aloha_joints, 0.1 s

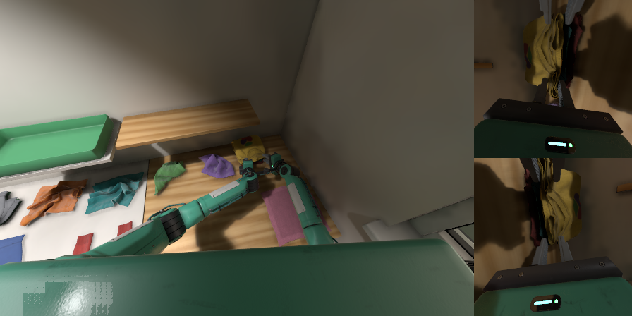R joints 10 9 -7 80 43 -32 -128, 699 -201 60, 81 37 -45, 42 18 89, 23. L joints 32 -2 -67 65 -35 -59 -6, 672 -84 60, 89 1 -46, -46 0 -89, 23. Torso joints 806. Base. Head -3 52. Camera 131 -5 791, 62 -3 -79, -5 -100 0
[0.557, -0.029, -1.168, 1.131, -0.603, -1.026, -0.112, 0.21, 0.175, 0.149, -0.120, 1.402, 0.749, -0.560, -2.229, 0.21, 0.806, 0.000, 0.000, 0.000, -0.051, 0.900]

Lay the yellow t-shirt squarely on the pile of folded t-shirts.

[0.530, -0.014, -1.180, 1.178, -0.625, -1.047, -0.111, 0.21, 0.136, 0.164, -0.117, 1.450, 0.751, -0.564, -2.218, 0.21, 0.806, 0.000, 0.000, 0.000, -0.051, 0.900]
